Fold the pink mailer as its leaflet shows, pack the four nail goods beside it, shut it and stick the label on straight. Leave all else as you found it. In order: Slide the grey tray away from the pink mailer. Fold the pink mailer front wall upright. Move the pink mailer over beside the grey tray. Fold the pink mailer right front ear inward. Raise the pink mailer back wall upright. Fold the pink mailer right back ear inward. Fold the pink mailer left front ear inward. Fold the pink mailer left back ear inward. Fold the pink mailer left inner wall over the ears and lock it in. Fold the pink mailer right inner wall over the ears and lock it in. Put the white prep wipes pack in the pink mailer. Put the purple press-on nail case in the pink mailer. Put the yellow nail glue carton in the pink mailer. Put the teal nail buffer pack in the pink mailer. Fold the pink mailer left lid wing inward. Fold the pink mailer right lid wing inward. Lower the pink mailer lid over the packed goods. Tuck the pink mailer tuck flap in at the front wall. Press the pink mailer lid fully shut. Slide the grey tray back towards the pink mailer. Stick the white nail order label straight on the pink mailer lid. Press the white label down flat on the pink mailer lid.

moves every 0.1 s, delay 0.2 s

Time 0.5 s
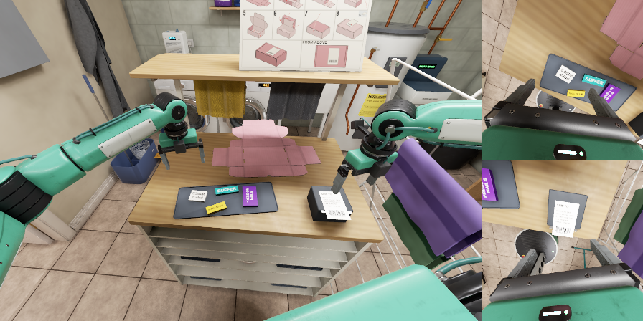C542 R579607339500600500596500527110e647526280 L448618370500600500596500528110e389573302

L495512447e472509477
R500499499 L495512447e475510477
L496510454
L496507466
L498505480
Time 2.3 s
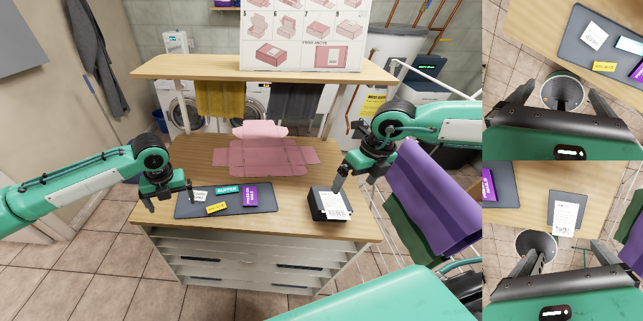C542 R579607339500600500596500527110e647526280 L445626335500600500596500528110e368582284

B519525464
B526533452
B532540441
B535544434
B537546430
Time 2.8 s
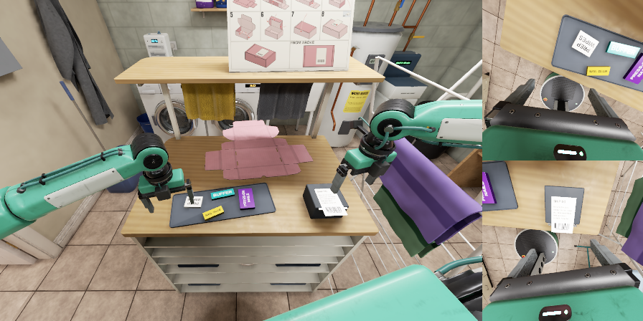C542 R579607340500600500596500528110e646526281 L444626336500600500596500528110e367582285

B538547429
B536545432
B534542437
B528536447
B523529456
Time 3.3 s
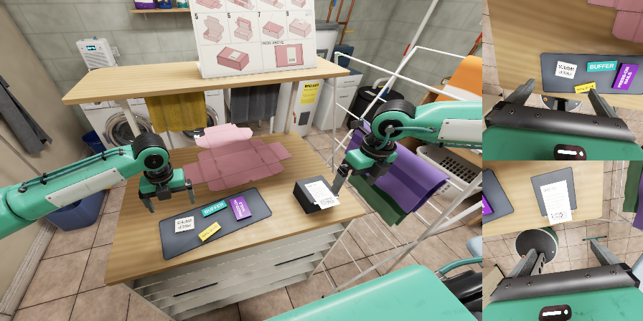C542 R579607339500600500596500527110e647526280 L445626335500600500596500528110e368582285

B515520470
B507510485
hold
hold
hold
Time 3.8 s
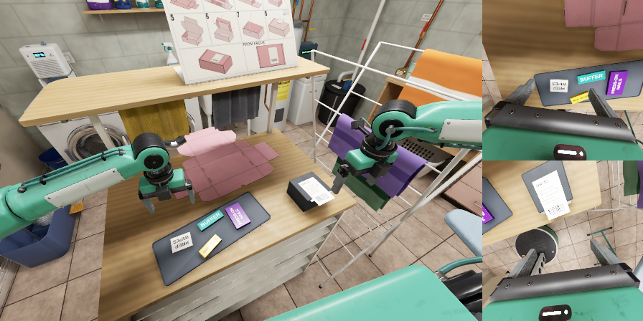C543 R580606339500600500596500527110e648526279 L446627335500600500596500528110e369582284

hold
hold
hold
hold
hold
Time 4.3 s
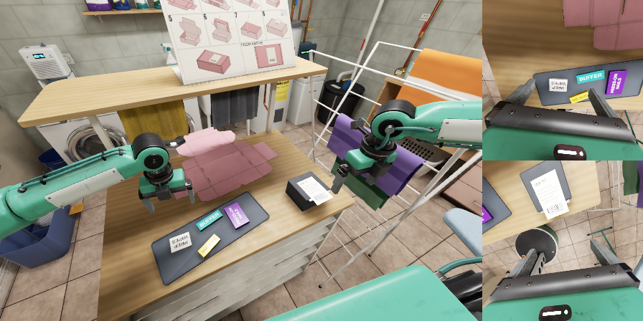C542 R579607339500600500596500527110e647526280 L445627335500600500596500528110e368582284

hold
hold
R498499498
R495500498500502503500
R489501497499505507500e502504500
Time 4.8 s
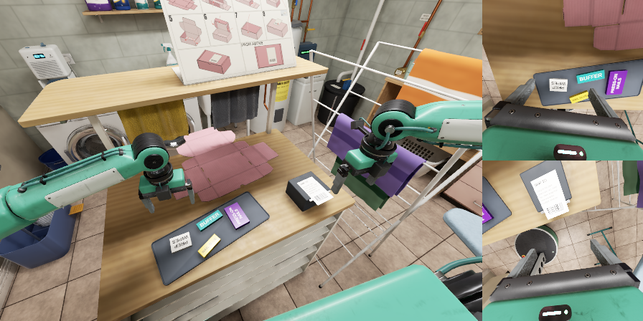C542 R579607339500600500596500527110e647526280 L445626335500600500596500528110e368582284

R481501496499508511500e502506501
R473501495498510515500e503510501
R465499495497514520500e505515499
R459495497495518523500e506518500
R454490498493521527500e506521500
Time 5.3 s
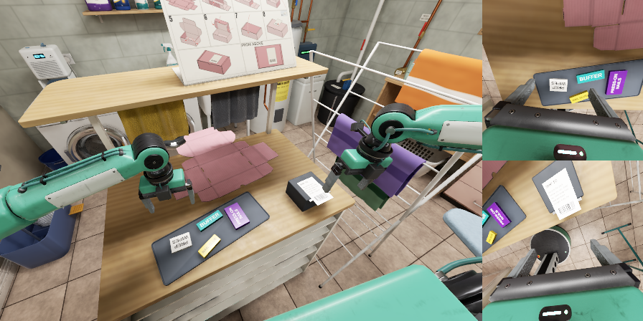C542 R571608338483599499597517516110e648529280 L445627335500600500596500528110e368582284

R451485501491524530500e506523500
R450477505488527533500e506526500
R451470510484530536500e506530501
R455465515480531537500e505532503
R462461521476532538500e504533504
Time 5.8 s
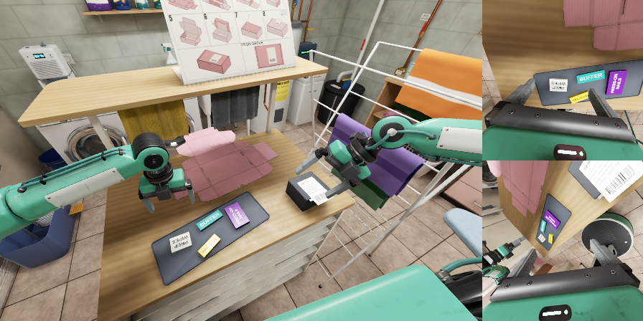C542 R546601339436577503573562472110e651539279 L445626335500600500596500528110e368582284

R470459528472533539500e503536505
R480461533469533539500
R490469537465533539500
R498479539462532538500
R504490539460530536500
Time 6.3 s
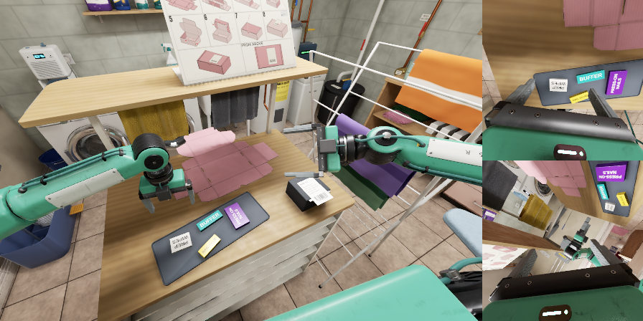C542 R528581352408525529489557418110e653556281 L445627335500600500596500528110e368582284

R508503536459528534500e492533514
R509515531458527532500e491530515
R508526524458526529500e490528516
R505535515459524525500e488527517
R502541506460522521500e487526517
